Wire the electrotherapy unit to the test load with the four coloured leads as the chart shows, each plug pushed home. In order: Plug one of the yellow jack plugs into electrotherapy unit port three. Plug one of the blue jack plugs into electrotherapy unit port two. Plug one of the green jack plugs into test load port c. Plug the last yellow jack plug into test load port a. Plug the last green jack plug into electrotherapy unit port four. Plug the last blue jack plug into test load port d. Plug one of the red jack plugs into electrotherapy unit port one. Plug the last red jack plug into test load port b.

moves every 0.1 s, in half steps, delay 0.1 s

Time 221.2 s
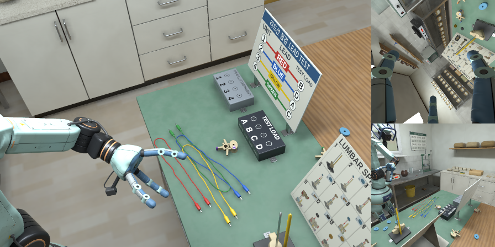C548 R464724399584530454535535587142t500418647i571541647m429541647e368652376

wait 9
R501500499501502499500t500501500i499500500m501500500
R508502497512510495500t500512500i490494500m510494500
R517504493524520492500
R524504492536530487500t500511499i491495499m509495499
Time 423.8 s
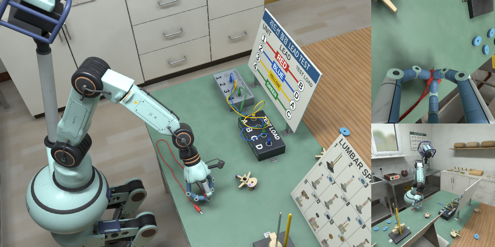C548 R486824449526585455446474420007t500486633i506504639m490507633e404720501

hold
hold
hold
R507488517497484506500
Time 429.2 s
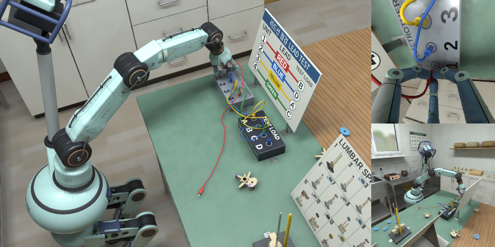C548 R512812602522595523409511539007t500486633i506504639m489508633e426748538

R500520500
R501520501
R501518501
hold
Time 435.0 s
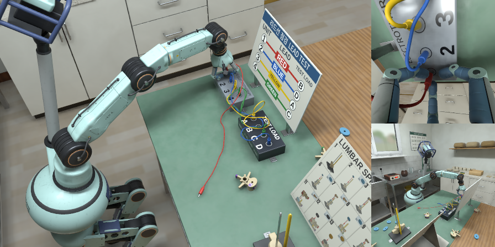C548 R511816601513598516408506538022t500482632i517510631m483509632e431758542

R500498503499500501500m502500500
R502494504i499499500
R506492505499500501500
R506492505
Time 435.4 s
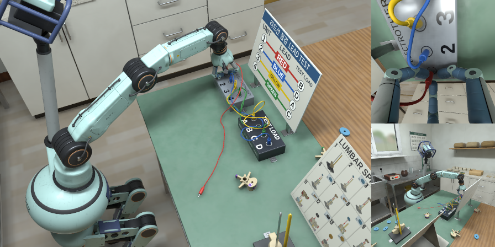C548 R512815602512598515408506538019t500483633i515509633m485509633e432761544

R503496505499500501500
hold
hold
hold
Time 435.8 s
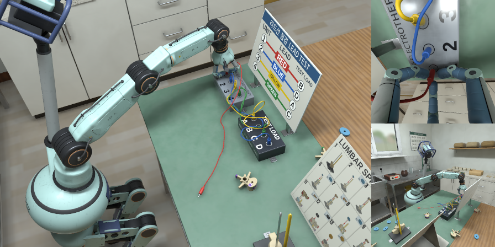C548 R512815602512598514408505538019t500483633i515509632m485509633e433764545

Ri496498500m504497500
hold
Ri496498500m504497500
Ri496497500m505498500
Ri496497500m505498500
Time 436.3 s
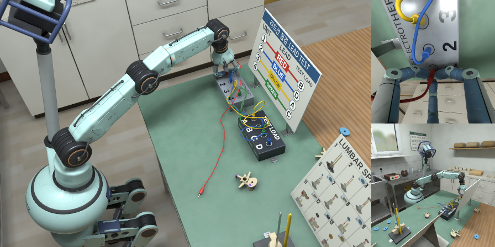C548 R512815603512598514408505538013t500483633i512507633m489506633e433764545

Ri496497500m500500499
Ri495498500
Ri495498500
Rt500507496i493496494m509495494
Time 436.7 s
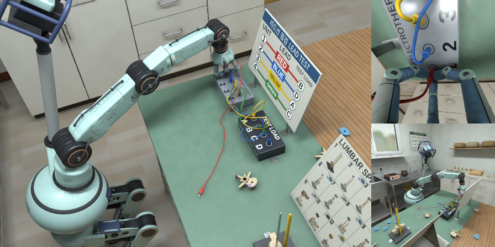C548 R512814602512598514408505538010t500483633i508504633m489506632e433764545

Rt500511493i488493489m515491490
R501500501t500515490i483490483m519489485
Ri484491484m518489486
R503502500i483490483m518489484
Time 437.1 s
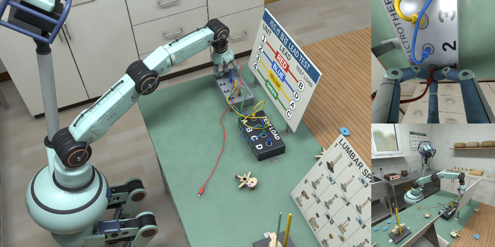C548 R512814603511598514408505538007t500485632i507504633m491506632e433764545

R503508500t500516489i481489481m520487482
R503514500t500517487i479488478m522486479
R503520500t500517488
R503526500
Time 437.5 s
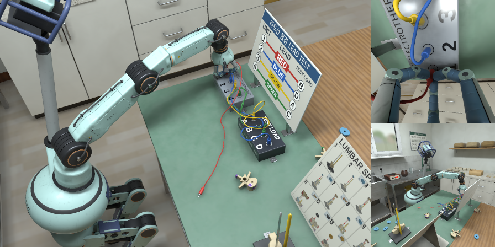C548 R512815602512598515408505538007t500485632i507504632m491507632e433764545

R504528501i479488480
R503530503
R503530503
R503526503
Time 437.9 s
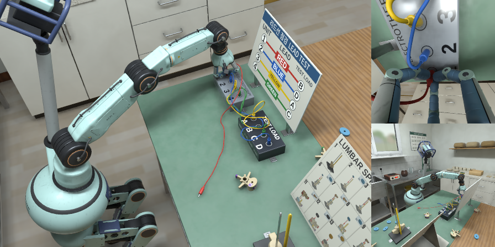C548 R512817602512598515408506538007t500485632i507505631m492507633e433762544

hold
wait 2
R503520503t500515490i482489483m519486481
R504518504t500507495i493495492m509492490
Rt500498499i506503499m496500498
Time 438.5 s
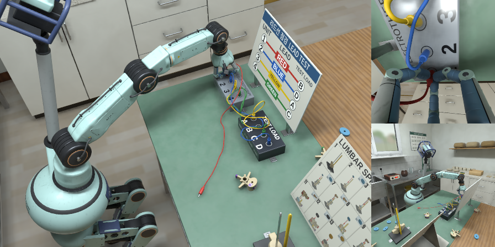C548 R512817602512598515408506538007t500485632i507505631m492507633e433762544

Rt500494501i511505501m490503500
R503512503t500494502i512506503m488503501
R500498500t500495502m490504502
R499484499t500498501m497502501
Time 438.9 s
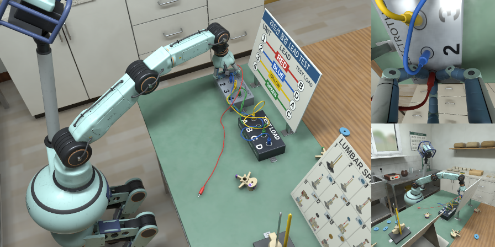C548 R512819603512598514408505538023t500480632i516509631m483510632e433763545

R500472500t500500501i501501501
R501456501t500501500m501500500
R500444500i499499500m501499500
R490448493500500497500
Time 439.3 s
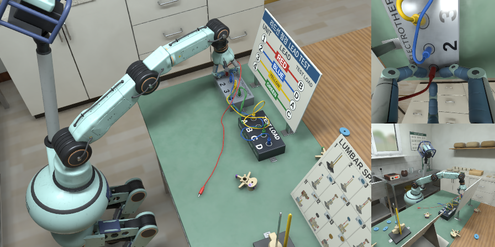C548 R512811603512598514408506538026t500479633i518511633m482511633e435768546

R476462484500500492500
R469462478501498490500
R469466478500498492500
R458468457490498496500
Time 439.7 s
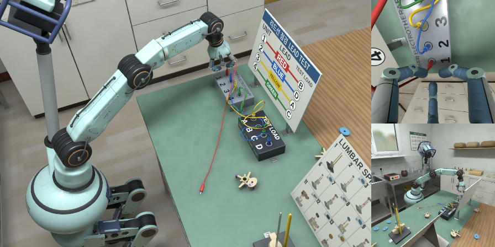C548 R508802599517597515408510538025t500480633i518510633m482510633e425747539

R438468428479498503500
R433474407472498510500
R439486400468496514500
R452494395470496519500
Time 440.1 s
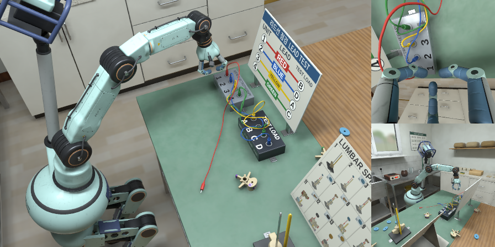C548 R497797585516599503407514535025t500480633i518510633m482510633e417736533

R457496386471496520500
R465502383476498521500
R473506384477498522500
R479508379479496524500
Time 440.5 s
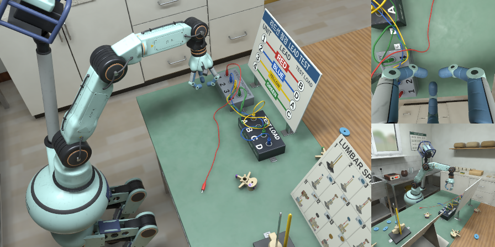C548 R487796561503599484405508530025t500480633i518510633m482510633e412729525

R485510382481496524500
R491512382483498522500
R495514380486498522500
R500518377488498522500
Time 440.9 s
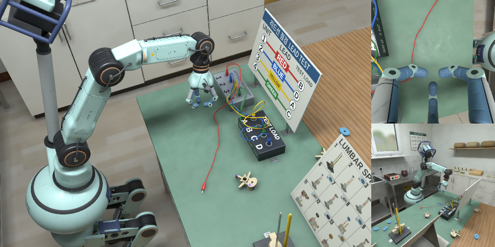C548 R483798534488595470404496527025t500480633i518510633m482510633e412727519

R503520377490498520500
R508522378491498519500
R509522379492498517500
R514524383494498516500
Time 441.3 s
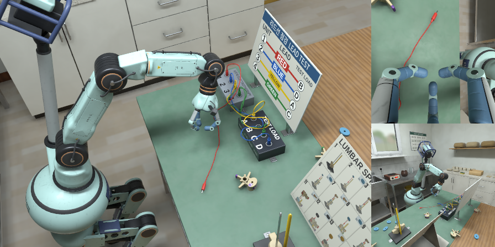C548 R484802508475590464405484526025t500480633i518510633m482510633e416729513

R514522392496498513500
R515522403496500510500
R514522416497500506500
R513520431
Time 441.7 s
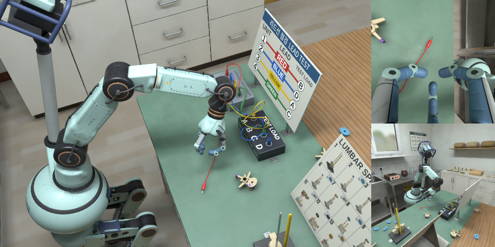C548 R487807482466586461407474526025t500480633i518510633m482510633e424735505

R511516446
R509510460
R506508473
R502504486
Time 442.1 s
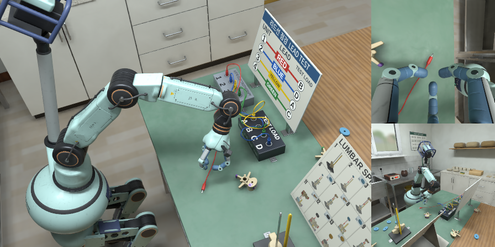C548 R489810472466586461407474526025t500480633i518510633m482510633e427737502

hold
R500500500499500501500
hold
hold
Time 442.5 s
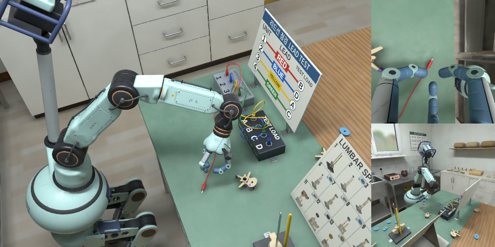C548 R489811470465585461407474526025t500480633i518510633m482510633e427737502

R485520489501494499500
R473540479501490499500
R467550473500488500500
R470554473500488500500
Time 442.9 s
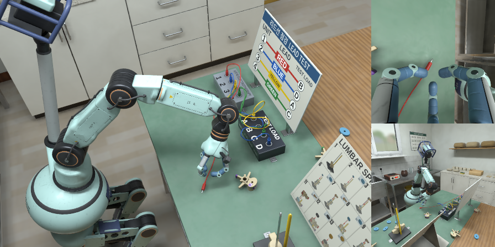C548 R486815468467585460406474522025t500480633i518510633m482510633e425735501

R475552477501490499500
R481544485501492499500
R488536492
R494526497
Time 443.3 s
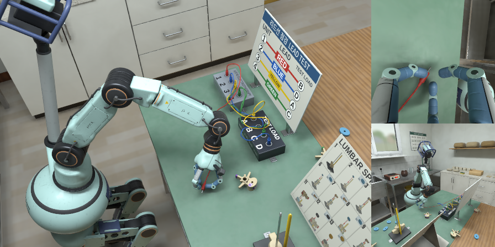C548 R481826463470586458404474515025t500480633i518510633m482510633e423733501

R492514503
R485504511
R482500514
R485500514
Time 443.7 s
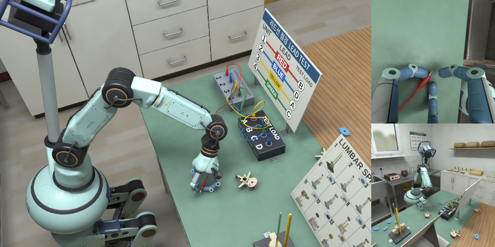C548 R478830464471586458404474514025t500480633i518510633m482510633e422733501

R495500512
R509500511
R516500515
R518500519
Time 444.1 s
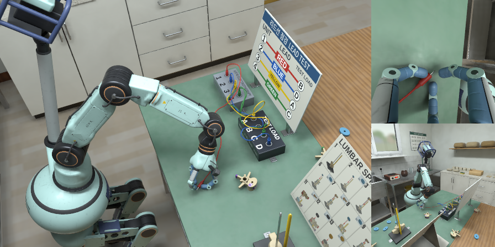C548 R478830466471586458404474514025t500480633i518510633m482510633e423733502

R511502512
R504506504
hold
hold
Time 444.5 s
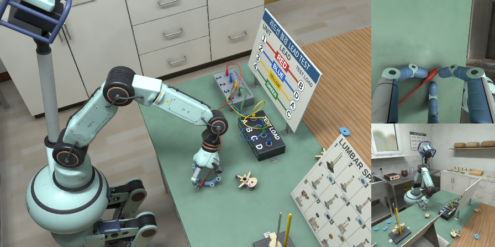C548 R480830468471586458404474514025t500480632i518510633m483510632e424734503

hold
R500506497500496500500t500504500i496498500m504497500
R500508494500492500500
R498510493i496498500
R497510495t500504501i495498500m503497501
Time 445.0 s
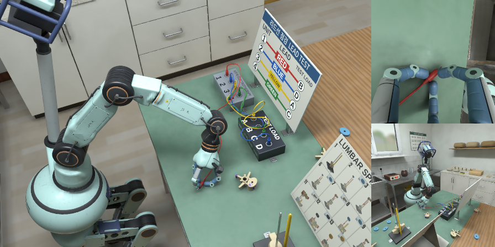C548 R481831468473586457404475511017t500483632i515509633m486509632e423733503

Ri499500500m503497501
Rt500501501m503497501
R497502497t500502498i495497497m503497497
R497494497t500502498m503497497
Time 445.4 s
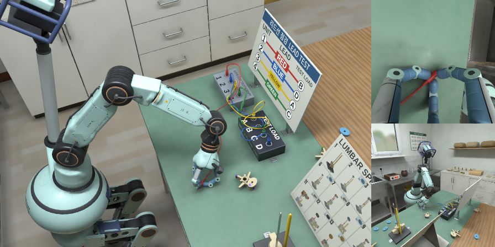C548 R480831468473586457404475511013t500486633i514508633m489508633e423733503

R499484499t500504498i494496497m504497497
R500474500t500504498m504497497
R500472500t500505498m505496496
R500474500t500505497i498499499m506494495
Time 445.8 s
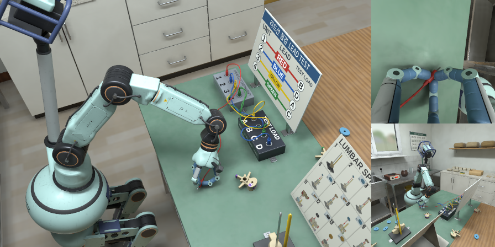C548 R480828467473586457404475511009t500486632i509505630m489508633e422732503

R500484500i498499499m507494494
Rt500506496i497499499m508493493
hold
Rt500507495i497498499m509491492
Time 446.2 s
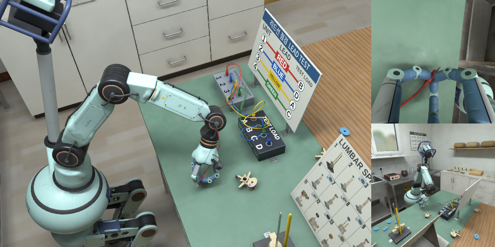C548 R480824467473586457404475511008t500487632i508505629m489508632e420731503

Ri508504505
Ri501500505
Ri496498503
Ri492496501
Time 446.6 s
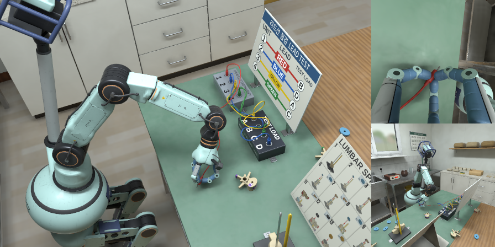C548 R480824467472586457404475511010t500487632i511506632m490508632e420731503

Ri492496501
Ri492496501
Ri492496501
hold
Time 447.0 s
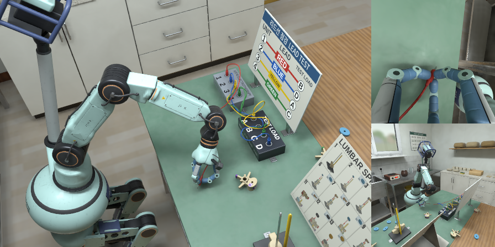C548 R480824467472586457404475511008t500486633i508505637m489508633e420731503

hold
hold
hold
R511480512500506494500
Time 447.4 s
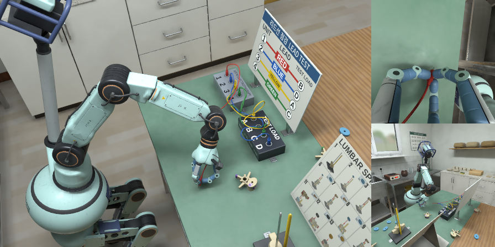C548 R480824467472586457404475511007t500486633i506504639m489508633e420731503

R523460526496512486500
R530448538495520479500
R535444551496528475500
R543442563496536469500
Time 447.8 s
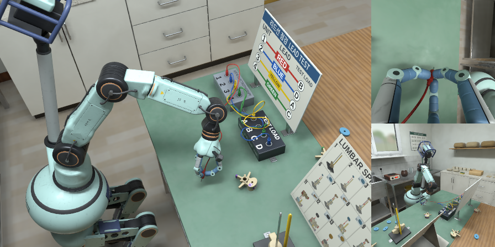C548 R484817472477587457403484520007t500486633i506504639m489508633e419730504

R545444567495538466500
R546450568497540465500
R546456566500540465500
R549462563502542464500
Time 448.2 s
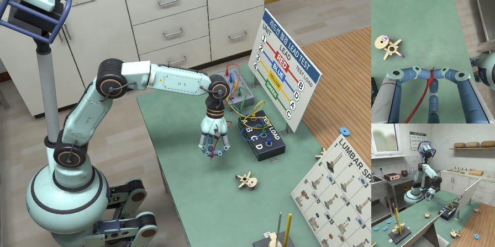C548 R494805487487591460412508546007t500486633i506504639m489508633e417729508

R549468560505540467500
R550472561507542466500
R550476558508542467500
R550480555510542468500
